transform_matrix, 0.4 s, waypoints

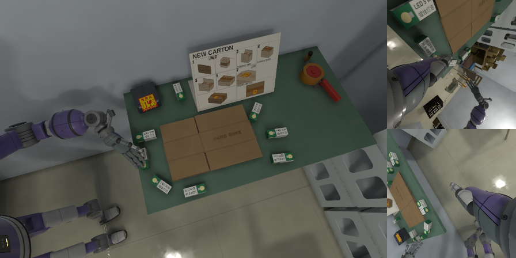R 516 -350 156, -1 97 -22, 42 -20 -89, 28, tips 56 104 74, 26 141 101, 4 153 102, -18 145 97. L 452 114 163, -1 -96 27, -42 25 87, 30, tips 55 -104 75, 27 -143 96, 4 -153 102, -18 -145 97. Base. Camera 614 -148 987, 15 32 -94, 91 -41 0
right matrix: 0.908 0.420 -0.006 0.516 0.099 -0.201 0.974 -0.350 0.408 -0.885 -0.224 0.156; gripper: 0.028; thumb: 0.056 0.104 0.074; index: 0.026 0.141 0.101; middle: 0.004 0.153 0.102; ring: -0.018 0.145 0.097
left matrix: 0.908 -0.419 -0.013 0.452 0.101 0.248 -0.963 0.114 0.407 0.873 0.268 0.163; gripper: 0.030; thumb: 0.055 -0.104 0.075; index: 0.027 -0.143 0.096; middle: 0.004 -0.153 0.102; ring: -0.018 -0.145 0.097
base: 0.000 0.000 0.000

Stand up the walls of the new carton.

right matrix: 0.908 0.420 -0.006 0.517 0.099 -0.201 0.975 -0.351 0.408 -0.885 -0.224 0.155; index: 0.027 0.143 0.098; ring: -0.017 0.144 0.097
left matrix: 0.908 -0.419 -0.013 0.452 0.100 0.247 -0.964 0.114 0.407 0.874 0.266 0.162; gripper: 0.029; thumb: 0.056 -0.104 0.074; index: 0.027 -0.143 0.097; middle: 0.004 -0.153 0.103
base: 0.005 -0.016 0.032
